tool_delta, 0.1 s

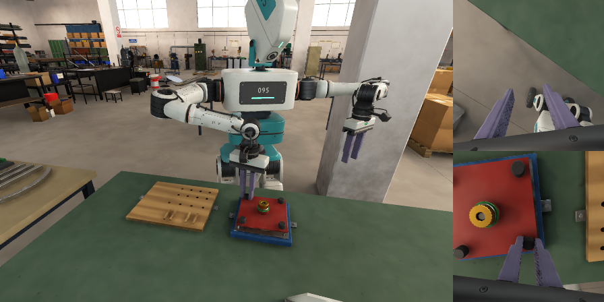R 79 493 653, 0 100 -1, -89 0 46, 20. L 507 403 784, 0 100 0, -85 0 -52, 54. Base. Camera 539, 0 43 90, 100 -1 0

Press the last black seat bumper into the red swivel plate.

R500500499499499500491 L501500500500500500500 B500500500
